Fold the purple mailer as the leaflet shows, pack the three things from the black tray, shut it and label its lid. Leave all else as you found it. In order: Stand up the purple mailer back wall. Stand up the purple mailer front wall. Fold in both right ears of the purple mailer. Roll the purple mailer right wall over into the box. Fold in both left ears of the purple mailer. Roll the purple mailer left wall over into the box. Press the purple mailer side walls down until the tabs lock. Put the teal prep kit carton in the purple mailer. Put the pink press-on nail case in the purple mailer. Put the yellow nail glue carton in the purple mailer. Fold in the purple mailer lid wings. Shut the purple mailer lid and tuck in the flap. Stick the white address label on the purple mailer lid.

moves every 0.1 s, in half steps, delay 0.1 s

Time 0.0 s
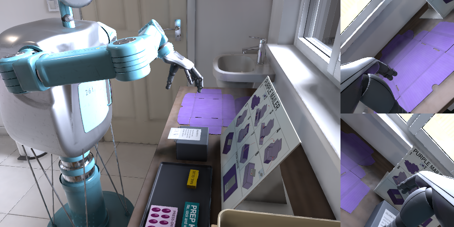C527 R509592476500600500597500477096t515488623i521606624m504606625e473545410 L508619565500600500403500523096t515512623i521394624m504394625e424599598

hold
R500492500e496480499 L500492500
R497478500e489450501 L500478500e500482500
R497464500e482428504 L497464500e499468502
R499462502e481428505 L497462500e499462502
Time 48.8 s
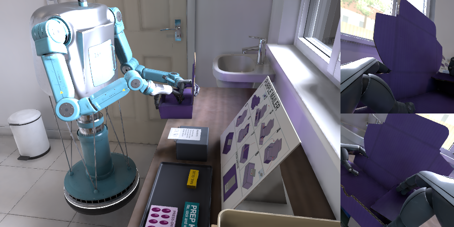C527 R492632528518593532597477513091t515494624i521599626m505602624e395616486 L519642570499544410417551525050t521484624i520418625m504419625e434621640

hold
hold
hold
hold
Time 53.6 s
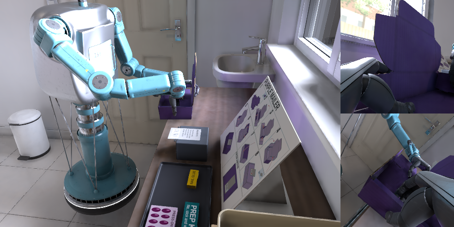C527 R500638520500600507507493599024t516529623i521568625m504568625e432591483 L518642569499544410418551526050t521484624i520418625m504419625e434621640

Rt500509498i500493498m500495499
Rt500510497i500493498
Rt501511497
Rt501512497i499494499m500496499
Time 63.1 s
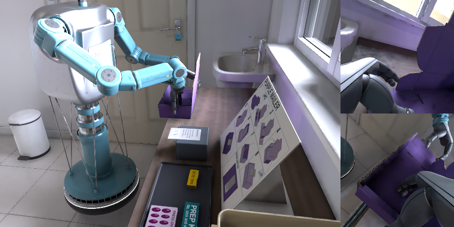C527 R501640527496596472517528594087t515496624i521598625m504597625e438588490 L519638594485547413402500517062t515492624i520415625m504415625e437610668

L459498436500502500500i501499500
Rm500511500 L473496427
Rm500511500 L485498451
L495500494
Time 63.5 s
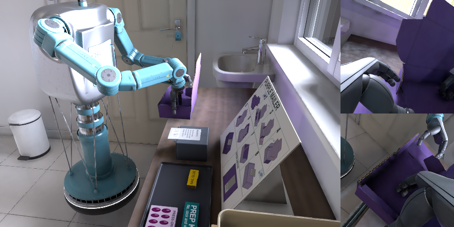C527 R501640526496596472517528594086t515496624i522596625m503598625e438588489 L510637582484547413402500518062t515492624i521415625m504415625e433612666

Ri499500500 L500504543
Rm500511500 L506506585
Ri499501500 L495510599
Rm501511500 L476512590
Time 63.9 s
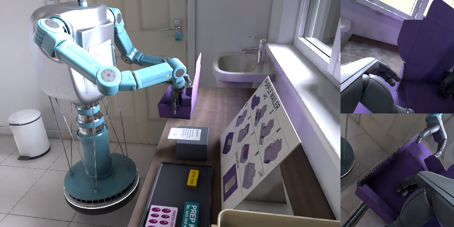C527 R501640526496596472517528594087t515496624i522596625m504598625e438588489 L510637589484547413402500518063t515492624i521414625m504415625e431610670

Ri499502500 L471512561
L484508528
hold
Rm501510501
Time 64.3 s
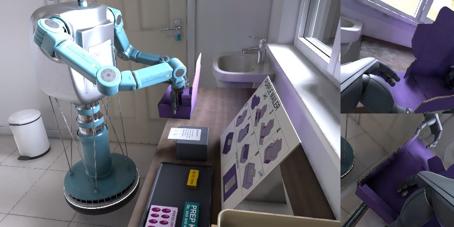C527 R501640526496596472517528594087t515496624i521596626m504598625e438588489 L505639602484547413402500518063t515492624i521414625m504415625e424606676

Ri500502500
L502500491
L503500477500504500500
Ri500499500 L509500469
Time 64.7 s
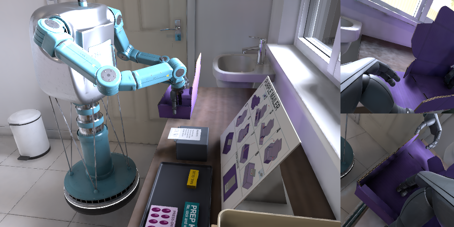C527 R502640526496596472517528594088t515496624i521599626m504598626e438588489 L505639601484547413402500518063t515492624i521414625m504415625e424607676

L520500470
Rm500511500 L532498469502502501500
L540496465
L535496454
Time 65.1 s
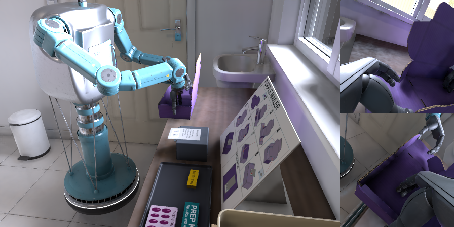C527 R502640527496596472517528594087t515496624i521597626m504598626e438588489 L510639595482547414402500521063t514492624i521414625m504415625e430608673

Rm500511499 L523500440t502499501
Rm500512499 L507502432498500499500t503500501
L492504431498498496500
Rm499512499 L485502443499498489500t502506500i500496500m500495500
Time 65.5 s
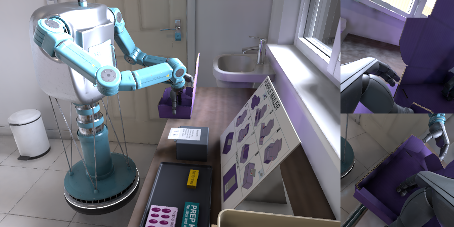C527 R501640526496596472517528594087t515496624i521598626m505597625e438588489 L514638583481547414402500521062t515492625i521414625m504415625e437610667

L486500456496498479500t501509500i500492500m500493500
Rm498512499 L485500463494500475500t501508500i500493500m500495500
L487502465496500479500t501511500i500489500m500493501
Rm498512499 L488504460497500485500t501508500i500492500m500496501
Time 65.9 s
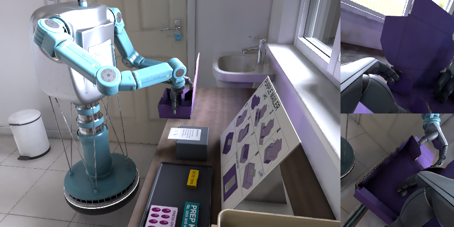C527 R501640526496596472517528594087t515496624i521598626m505598625e438588489 L511638574489546412403515520076t516499625i521408625m504409625e434614661

L487504457499500489500t500510498i501489499m500493500
Ri501499499 L491504466498500493500t500507498i501495499m500494499
Li501500500m500493499
Rm498512499 L505502514t500499501i500504501m500498500
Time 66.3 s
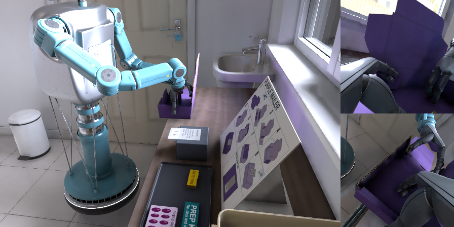C527 R501640526496596472517528594087t515496624i521598625m505598625e438588489 L508638566492546411405522520094t516509623i522397625m504402625e431617656

L514498551t500496501i500504501
Ri500501501 L519496577501500506500
Rm498512500 L518496585503500515500t499497500
L515496582506500525500m500501500
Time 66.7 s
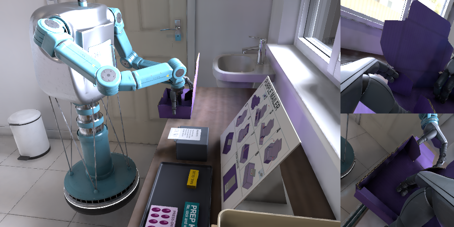C527 R501640526496596472517528594087t515496624i521597625m504598625e438588489 L511638578491546412404520520089t516505624i522402626m504402625e431615661

Rm498512500 L512496583507500530500
L509498564505500526500
L506500532503500515500
hold
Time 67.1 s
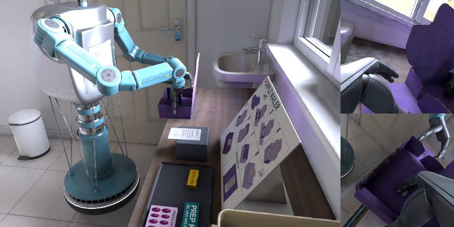C527 R501640526496596472516528594087t515496624i521597626m504598625e438588489 L512637592483547413402501520088t515505624i522402626m504402625e434608672

hold
Ri499502499
hold
L480500510497496500500
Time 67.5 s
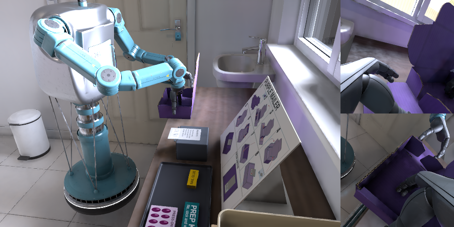C527 R501640526496596472516528594087t515496624i521597625m504598625e438588489 L512637593482547414402500520088t515505624i522402626m504402625e435607673

L440498529492486501500
Ri501499500 L411498538487478500500
L404500533484476501500
Rm498512500 L404508520482476501500
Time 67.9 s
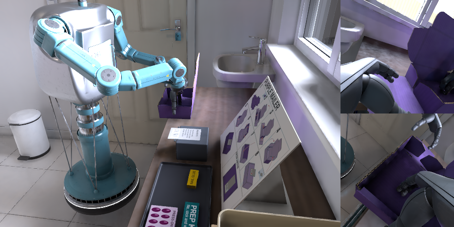C527 R501640526496596472516528594088t515496624i521598625m504598625e438588489 L499636598492542409400500509088t515505624i522402626m504402625e421605678

L401518510479476501500
L412532506477476500500
L436546501476476499500
L461560495478480499500e436522396
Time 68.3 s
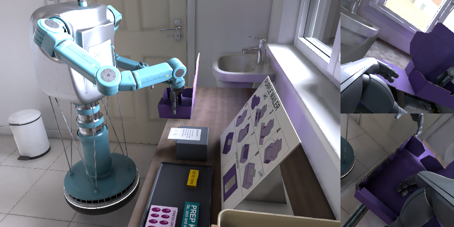C527 R501640526496596472516528594087t515496624i521598625m504598625e438588489 L481640601508528404400500491088t515505624i522402626m504402625e391606668

L481572488484486498500e483522429
L511564483491492498500e519526459
L541540479e543530480
Rm498512500 L548520484e542522494
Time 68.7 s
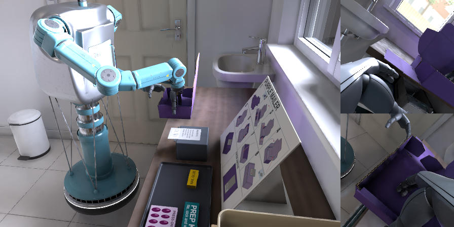C527 R501640526496596472516528594087t515496624i521598625m504598625e438588489 L479653598518517403402500481088t515505624i522402626m504402625e384612651

L528508493502500501500e524510501
Le506500502
hold
hold
